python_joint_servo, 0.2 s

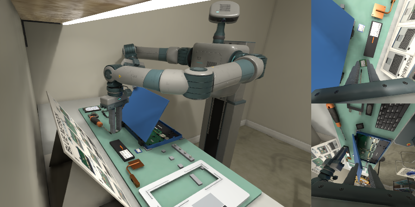R joints 87 62 -81 129 -75 51 -32, 500 -129 213, 14 71 -69, -98 0 -20, 38. L joints 85 11 -88 74 85 -89 -3, 684 2 63, 0 0 -100, 91 41 0, 26. Torso joints 669. Base. Camera 955 699 462, -54 -77 -34, -83 55 6
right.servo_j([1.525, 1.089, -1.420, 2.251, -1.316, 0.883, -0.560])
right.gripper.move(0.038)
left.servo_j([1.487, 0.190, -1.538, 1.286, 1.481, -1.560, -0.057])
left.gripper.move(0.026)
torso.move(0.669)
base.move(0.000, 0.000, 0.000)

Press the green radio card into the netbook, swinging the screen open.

right.servo_j([1.526, 1.088, -1.420, 2.250, -1.316, 0.884, -0.558])
left.servo_j([1.505, 0.317, -1.543, 1.382, 1.502, -1.564, -0.045])
left.gripper.move(0.000)
